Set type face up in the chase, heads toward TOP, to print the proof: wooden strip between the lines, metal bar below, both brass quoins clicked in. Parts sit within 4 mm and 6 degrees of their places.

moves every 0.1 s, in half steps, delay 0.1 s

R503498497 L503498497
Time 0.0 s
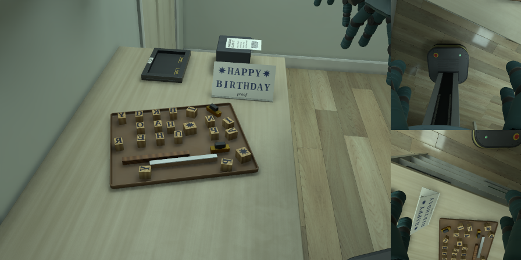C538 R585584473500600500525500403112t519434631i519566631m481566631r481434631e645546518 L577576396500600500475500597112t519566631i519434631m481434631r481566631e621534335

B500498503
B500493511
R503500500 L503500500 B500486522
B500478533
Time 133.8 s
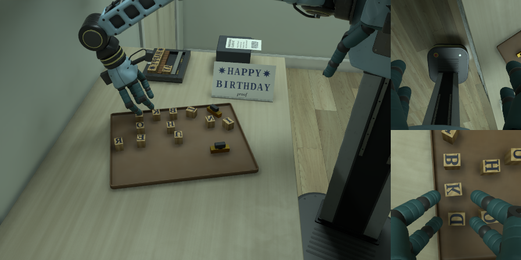C538 R466641460542591504510500400034t519475631i519525631m481525631r481475631e511555456 L571576382500600500412500547112t519566631i519434631m481434631r481566631e646534373

hold
R503504500
R503512503
R503520503
R503522503
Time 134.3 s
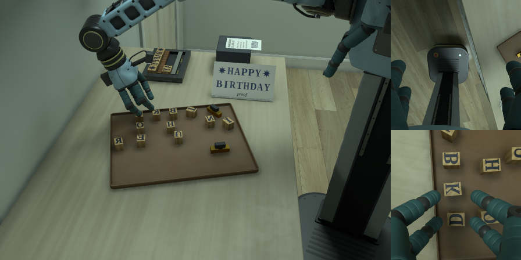C538 R466643460542591504510500400034t519475631i519525631m481525631r481475631e511556456 L571576381500600500412500547112t519566631i519434631m481434631r481566631e646534373

R504516502
R504508502
hold
hold
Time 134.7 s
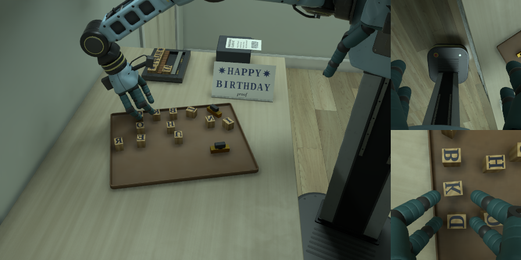C538 R467646460542591504510500400034t519475631i519525631m481525631r481475631e511558456 L571576381500600500412500547112t519566631i519434631m481434631r481566631e646534373

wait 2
R503502500
R503506500
R501510501
R501510501
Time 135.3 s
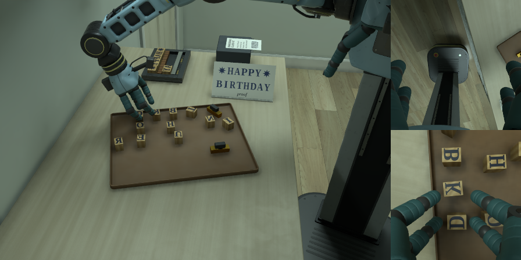C538 R467646460542591504510500400034t519475631i519525631m481525631r481475631e510558456 L571576381500600500412500547112t519566631i519434631m481434631r481566631e646534373

hold
hold
hold
hold
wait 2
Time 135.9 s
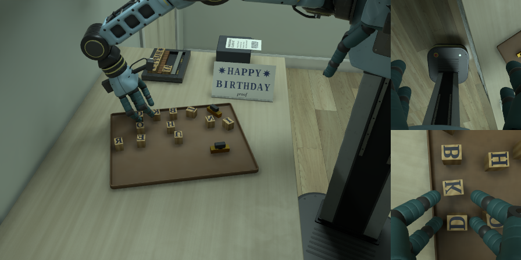C538 R466648460542591504510500400034t519475631i519525631m481525631r481475631e510559456 L571576381500600500412500547112t519566631i519434631m481434631r481566631e646534373

R506498500
hold
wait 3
Rt500505500i500495500m500495500r500505500
hold
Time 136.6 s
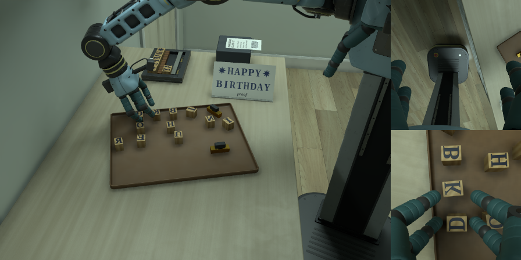C538 R467648460542591504510500400033t519475631i519525631m481525631r481475631e510559456 L571576381500600500412500547112t519566631i519434631m481434631r481566631e646534373

Rt500505500i500495500m500495500r500505500
Ri500497499r500503499
Rt500507498i500490497m500490497r500510497
Rt500511496i500483494m500483494r500518494
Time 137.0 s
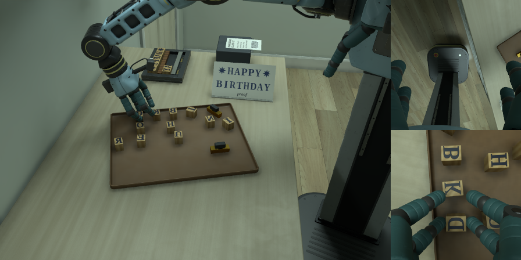C538 R467648460542591504510500400022t519481631i519519631m481520631r481480631e510559456 L571576381500600500412500547112t519566631i519434631m481434631r481566631e646534373

R504492502t500511496i500483494m500481493r500519493
R504480502t500495502i500506503m500499501r500500501
R503460500
R503438500i500512504
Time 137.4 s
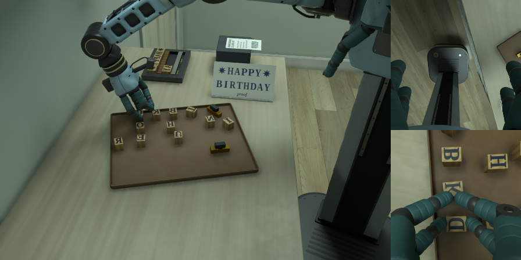C538 R467646460542591504510500400007t519487630i519510629m481520631r481481631e510558456 L571576381500600500412500547112t519566631i519434631m481434631r481566631e646534373

R507426516500512500500r500502500
R514422541500534500500m500497499
R522432576500560500500r500503499
R529450604500584500500
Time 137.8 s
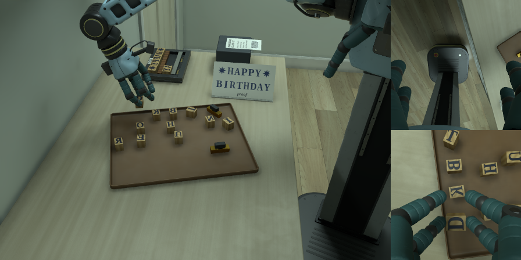C538 R467635463542591500500500400020t519482631i519518631m481520632r481480632e512551457 L571576381500600500412500547112t519566631i519434631m481434631r481566631e646534373

R534470624500598500500m500497499r500504499
R534486633499608499500r500504499
R534494635500610497500
R533498637500612497500m500496498r500504498
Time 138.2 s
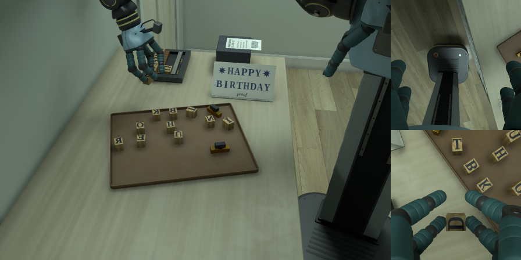C538 R472631482535591478449499414021t519482631i519518631m481520632r481480632e514542469 L571575382500600500412500547112t519566631i519434631m481434631r481566631e646534373

R533500640501612499500
R531500641500610500500r500505498
R531508644500610500500
R531520644500610500500m500495499
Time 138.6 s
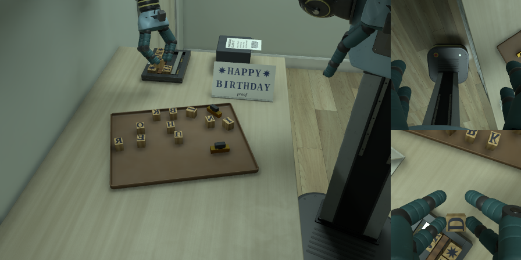C538 R476631503517590461408499460021t519482631i519518631m481519631r481481631e516540481 L571576381500600500412500547112t519566631i519434631m481434631r481566631e646534373

R526536627501596499500
R521548593503572500500r500505499
R514546556503544500500
R509530527r500506499
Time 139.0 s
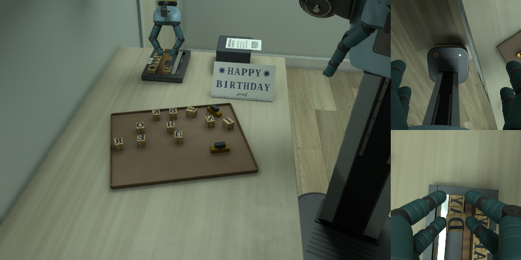C538 R479636522496590457400500509021t519482631i519518631m481519631r481481631e516544491 L571575382500600500412500547112t519566631i519434631m481434631r481566631e646534373

R504514510m500494499
hold
Rm500494498
Rr500506498
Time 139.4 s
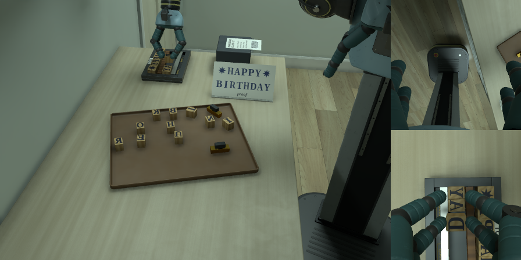C538 R479639524494591458401500515021t519482631i519518631m481519632r481481631e515546493 L571576381500600500412500547112t519566631i519434631m481434631r481566631e646534373

Rm500493498
Rr500507498
R501498501
R501498504500502500500
R500500506m500493498
hold
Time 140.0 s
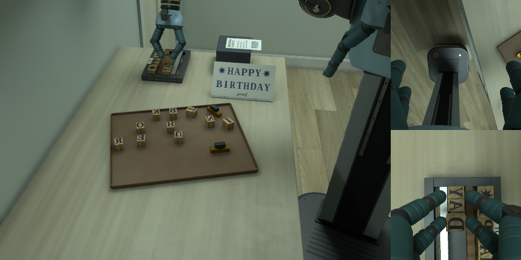C538 R479639524494591458401500515021t519482631i519518631m481519631r481481631e515546493 L571576381500600500412500547112t519566631i519434631m481434631r481566631e646534373

R501508501
R501516501r500508498
R503526500m500492498
R501530499
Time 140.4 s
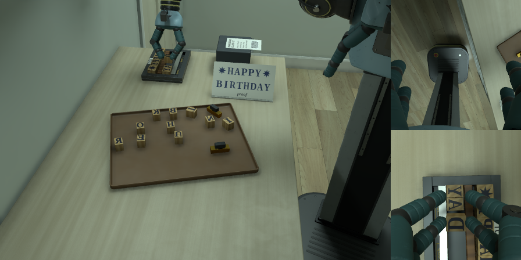C538 R479641524494591458401500515021t519482631i519518631m481519631r481481631e515547493 L571576381500600500412500547112t519566631i519434631m481434631r481566631e646534373

R502526496r500508497
R503518494
R503510494m500492497
hold
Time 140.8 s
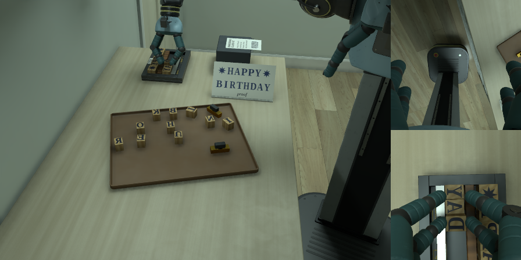C538 R479645524494591458401500515021t519482631i519518631m481519631r481481631e514549494 L571576382500600500412500547112t519566631i519434631m481434631r481566631e646534373

Rm500491497
hold
hold
Rt500493500i500507500m500499498r500501498
Rm500500498r500500498
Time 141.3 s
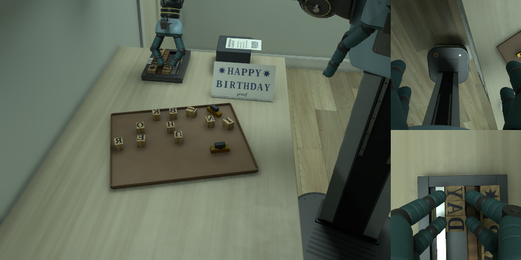C538 R479646524494591459401500515024t519480631i519520631m481519631r481481631e514549494 L571576381500600500412500547112t519566631i519434631m481434631r481566631e646534373

Rm500501498r500499498
Rm500501499r500499499
Rm500502500r500498500
Rm500503501r500497501
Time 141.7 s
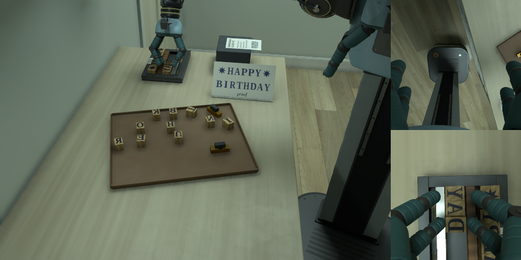C538 R479646523493591458401500515034t519475631i519525631m481521629r481479629e514549494 L571576381500600500412500547112t519566631i519434631m481434631r481566631e646534373

Rm500504502r500496502
hold
R503492500
R503482500m500501500
R503470500
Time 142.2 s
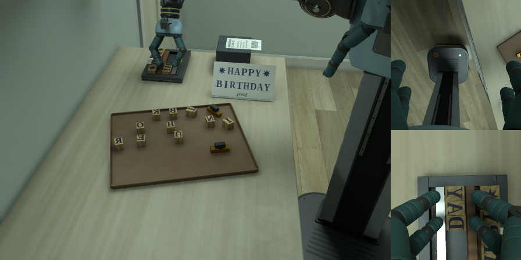C538 R479646523493591458401500515034t519475631i519525631m481525631r481475631e514549494 L571576381500600500412500547112t519566631i519434631m481434631r481566631e646534373

R504456502
R506446486497490500500
R508438459496472501500
R511444424493448501500
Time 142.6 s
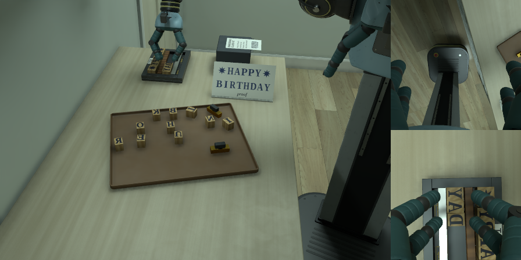C538 R479640523494591458401500515034t519475631i519525631m481525631r481475631e515546492 L571576381500600500412500547112t519566631i519434631m481434631r481566631e646534373

R515456393490426498500
R516472375489412497500
R518484365487404495500
R518492362489400494500e497490442
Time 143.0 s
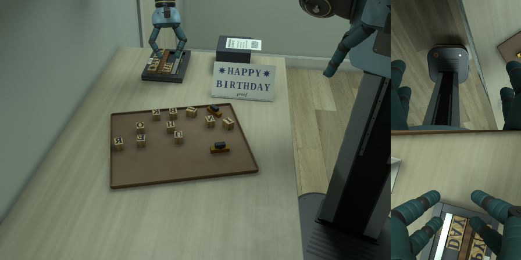C538 R481632506512589455403500475035t519475631i519525631m481525631r481475631e517538483 L571576381500600500412500547112t519566631i519434631m481434631r481566631e646534373

R517496360489400494500e496498438
R517498360489400491500
R516498359490400490500
R514498360490398490500
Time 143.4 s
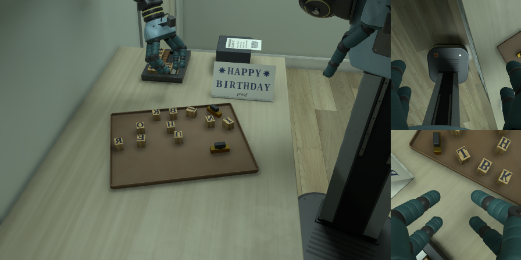C538 R484632487534586462426500433035t519475631i519525631m481525631r481475631e517537476 L571576381500600500412500547112t519566631i519434631m481434631r481566631e646534373

R514500360492400488500
R511510360495400489500
R510526362498402489500e492554401
R511542380496416490500e492566404
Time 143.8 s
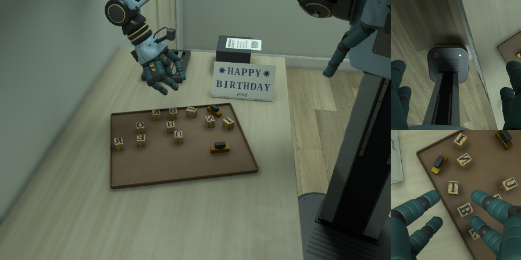C538 R486632465555582485472501404035t519475631i519525631m481525631r481475631e516540464 L571576381500600500412500547112t519566631i519434631m481434631r481566631e646534373

R510552414497440491500
R507548449497464494500
R506530478
hold
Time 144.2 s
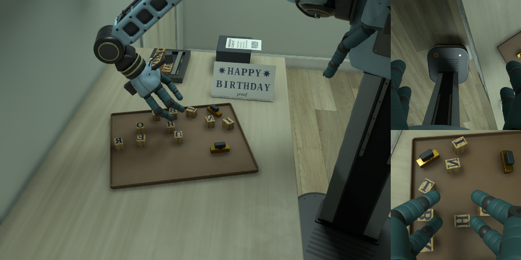C538 R487639450561579507511501401035t519475631i519525631m481525631r481475631e515550451 L571576381500600500412500547112t519566631i519434631m481434631r481566631e646534373

R504504499
hold
hold
hold
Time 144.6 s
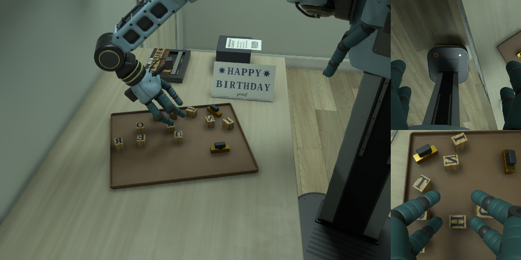C538 R487641449561579509514500401035t519475631i519525631m481525631r481475631e514551450 L571575382500600500412500547112t519566631i519434631m481434631r481566631e646534373

R501506501
R501512501
R503520500
R503522500
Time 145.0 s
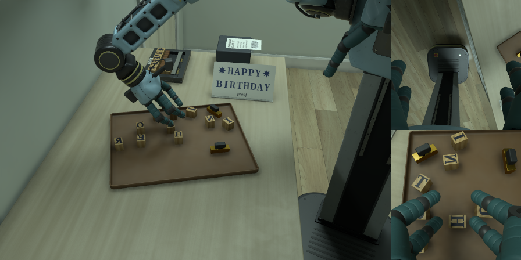C538 R487642449561579509514500401035t519475631i519525631m481525631r481475631e514552450 L571576381500600500412500547112t519566631i519434631m481434631r481566631e646534373

R503518500
hold
hold
hold
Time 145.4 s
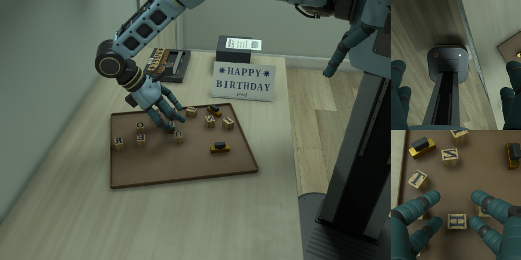C538 R487645449561579509514500401035t519475631i519525631m481525631r481475631e514554450 L571576381500600500412500547112t519566631i519434631m481434631r481566631e646534373

hold
R504502502500500503500
R504506502
R504510502
R503510500
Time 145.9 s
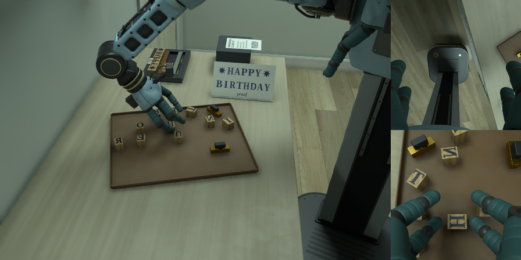C538 R487646449560579508514500401035t519475631i519525631m481525631r481475631e514554450 L571576381500600500412500547112t519566631i519434631m481434631r481566631e646534373

R501506501500502500500
hold
hold
hold
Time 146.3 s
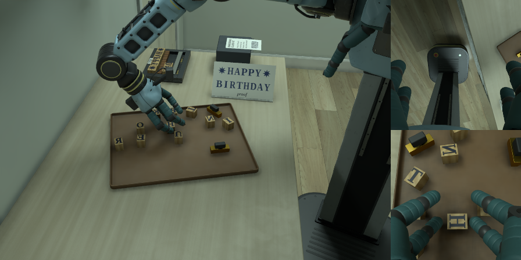C538 R487647449561579508513500401035t519475631i519525631m481525631r481475631e513555450 L571576381500600500412500547112t519566631i519434631m481434631r481566631e646534373

Rt500505500i500495500m500495500r500506500
hold
Rt500505500i500495500m500495500r500506500
Rt500502499i500497499m500497499r500503499
Rt500507498i500490497m500490497r500510497
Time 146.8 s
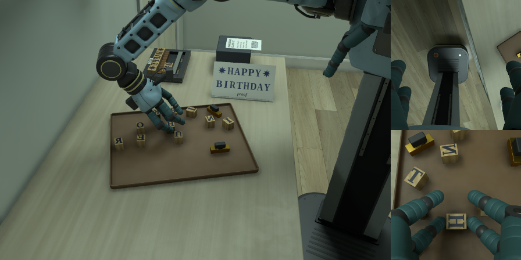C538 R487647449561579508513500401024t519480631i519520631m481521631r481480631e513555450 L571576381500600500412500547112t519566631i519434631m481434631r481566631e646534373

Rt500511496i500483494m500483494r500517493
Rt500513495i500480492m500478491r500522491
Rt500496502i500506503m500499501r500500501
R503496500i500512505
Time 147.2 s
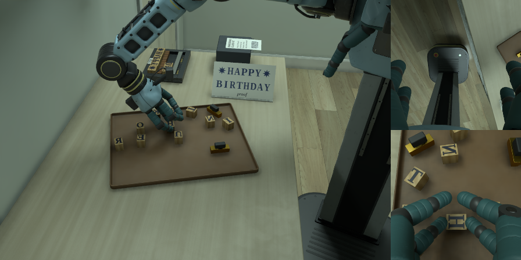C538 R487647449561579508513500401000t519490627i519506626m481519630r481482631e513555450 L571576381500600500412500547112t519566631i519434631m481434631r481566631e646534373

R503486500
R504472502m500498500
R504452502m500497499r500502499
R503432506500502500500r500503499
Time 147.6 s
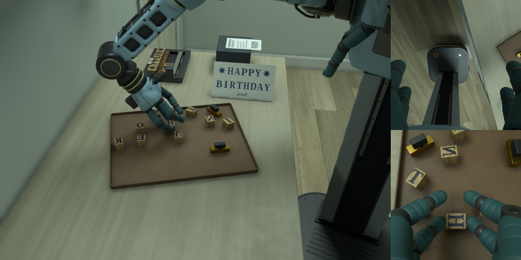C538 R487645449561579508513500401019t519482631i519517631m481520632r481480632e514554450 L571576381500600500412500547112t519566631i519434631m481434631r481566631e646534373

R502422528500518500500m500497499
R501424559500536500500m500497499r500503499
R498442598500562500500e501456568
R498462629500580500500m500496499r500504498
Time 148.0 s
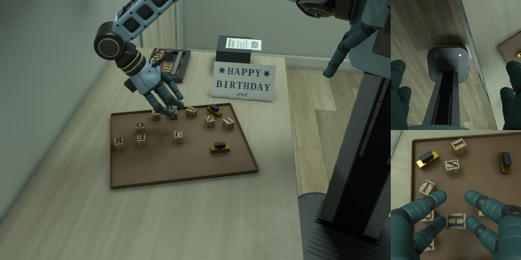C538 R486635452561580503505500400020t519482631i519518631m481520632r481480632e515546454 L571576381500600500412500547112t519566631i519434631m481434631r481566631e646534373

R497480646500592500500
R497490654499596499500
R497496657500598497500r500504499
R497498657500598497500m500495499r500505499
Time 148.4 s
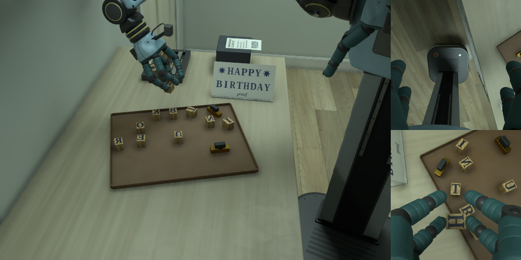C538 R485630473555580475460499409020t519482631i519518631m481519631r481480631e515541469 L571576382500600500412500547112t519566631i519434631m481434631r481566631e646534373

R497500657501598499500
R497500657500598500500
R495500658501598501500m500495498
R492502658501598501500
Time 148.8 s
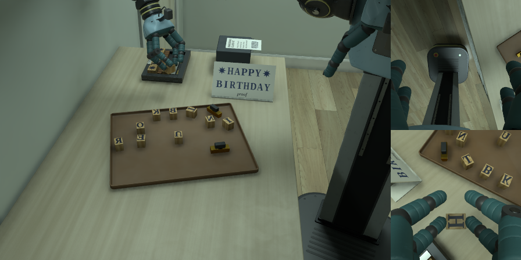C538 R484630497535579449418499443020t519482631i519518631m481519632r481481631e514544485 L571576381500600500412500547112t519566631i519434631m481434631r481566631e646534373

R492514658501598501500r500506499
R493530650500592500500
R495544614500572500500m500494499
R498548574501546501500r500506498
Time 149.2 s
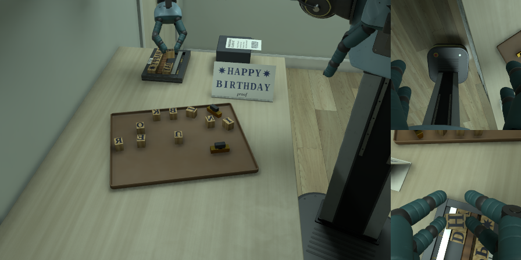C538 R481633524501578438400500499020t519482631i519518631m481519631r481481631e515555501 L571575382500600500412500547112t519566631i519434631m481434631r481566631e646535373

R499536537501524501500m500494498
Rr500507498
Rm500493498
hold
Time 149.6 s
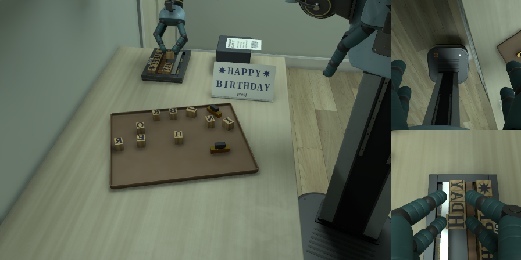C538 R480638530491578439401500514020t519482631i519518631m481519631r481481631e515559503 L571576381500600500412500547112t519566631i519434631m481434631r481566631e646535373

R501500501
Rr500507498
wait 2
Rm500492498
Rr500508498
R500498500
R500500500501498499500
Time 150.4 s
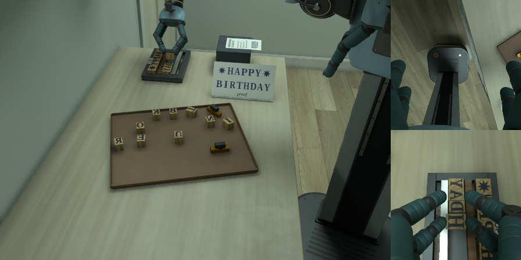C538 R480639531491579439401499514020t519482631i519518631m481519631r481481631e515559503 L571576381500600500412500547112t519566631i519434631m481434631r481566631e646534373

Rr500508497
R500508500m500492497
R501518501500500500500
R503526500r500508497
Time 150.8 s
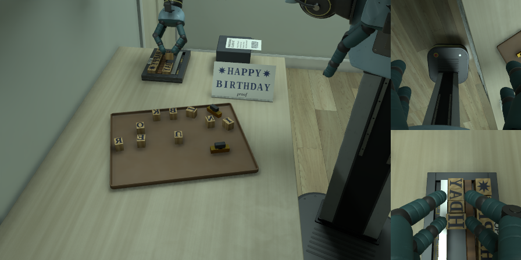C538 R480639531492579439401500513020t519482631i519518631m481519631r481481631e515560503 L571576381500600500412500547112t519566631i519434631m481434631r481566631e646534373

R501530499m500491497
R503526497
R503518494
Rr500509498
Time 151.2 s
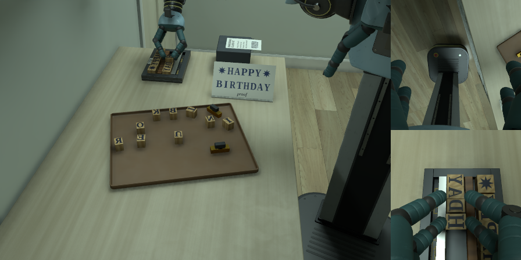C538 R480643530492579439401500513020t519482631i519518631m481519631r481481631e515562505 L571576382500600500412500547112t519566631i519434631m481434631r481566631e646534373

hold
hold
Rr500509497
hold
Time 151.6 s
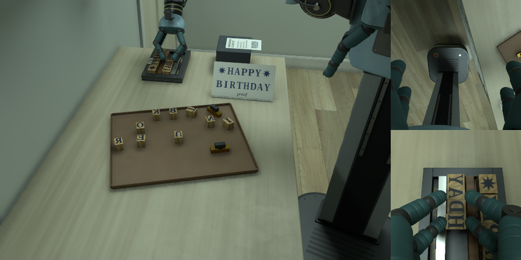C538 R480645530492579439401500513020t519482631i519518631m481519631r481481631e515562505 L571576381500600500412500547112t519566631i519434631m481434631r481566631e646534373

hold
Rt500493500i500507500m500498498r500502498
Rm500499498r500501498
Rm500500499r500500498
Rm500501499r500499499
Rm500501500r500498499
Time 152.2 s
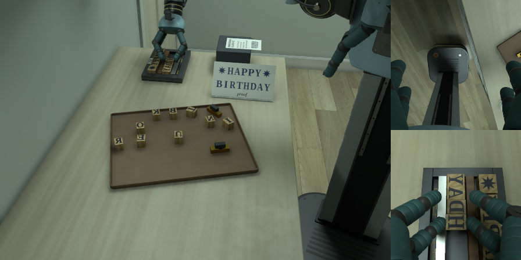C538 R480645530492579439401500513032t519476631i519524631m481520630r481480630e515562504 L571576381500600500412500547112t519566631i519434631m481434631r481566631e646534373

Rm500502500r500498500
Rm500503501r500497501
Rm500504501r500497501
R503494500r500497501
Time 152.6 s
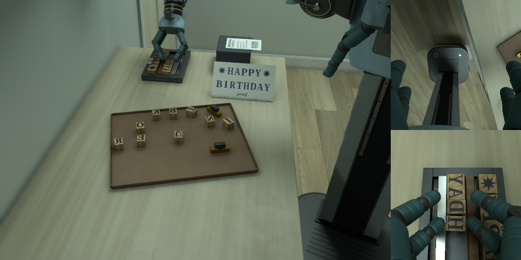C538 R480645530492579439401500513034t519475631i519525631m481522630r481477630e515562504 L571576381500600500412500547112t519566631i519434631m481434631r481566631e646534373

R503484500r500498501
R503470500
R503454500
R503452500
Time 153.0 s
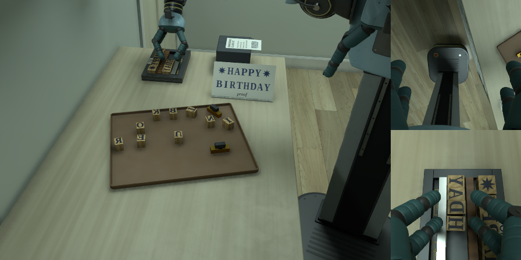C538 R480643530492579439401500513034t519475631i519525631m481525631r481475631e515561504 L571576381500600500412500547112t519566631i519434631m481434631r481566631e646534373

R503462500
R503476500
R503486500
hold
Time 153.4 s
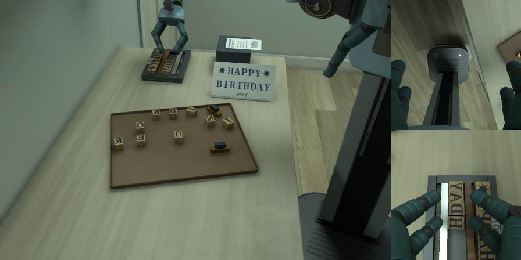C538 R480637530492579439401500513034t519475631i519525631m481525631r481475631e515558502 L571576381500600500412500547112t519566631i519434631m481434631r481566631e646534373

hold
hold
hold
hold
Re507494510
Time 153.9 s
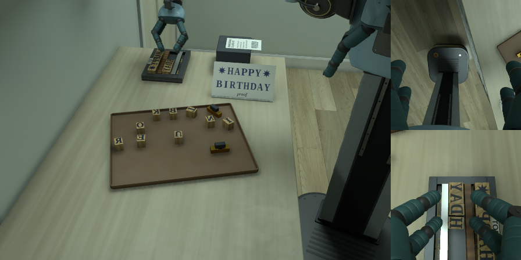C538 R480636530492579439401500513034t519475631i519525631m481525631r481475631e515557502 L571576381500600500412500547112t519566631i519434631m481434631r481566631e646534373

R501498501e514486517
Re519482526
Re523480530
Re527478532
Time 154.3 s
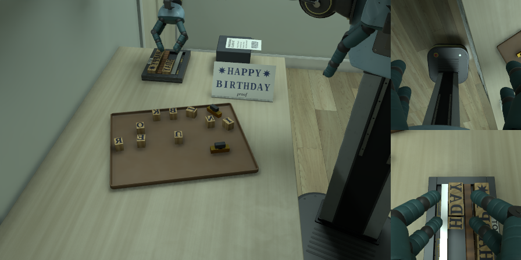C538 R480636530492579439401500513034t519475631i519525631m481525631r481475631e517555504 L571576381500600500412500547112t519566631i519434631m481434631r481566631e646534373

Re530478535
hold
Re519490520
hold
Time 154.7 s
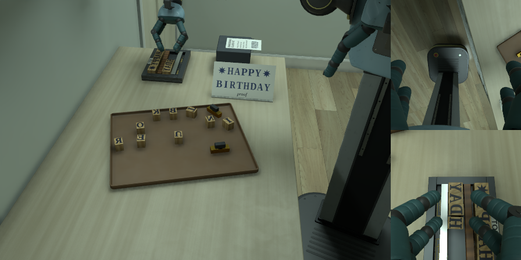C538 R480636530492579439401500513034t519475631i519525631m481525631r481475631e521552509 L571575381500600500412500547112t519566631i519434631m481434631r481566631e646534373

hold
hold
hold
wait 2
Re507500510
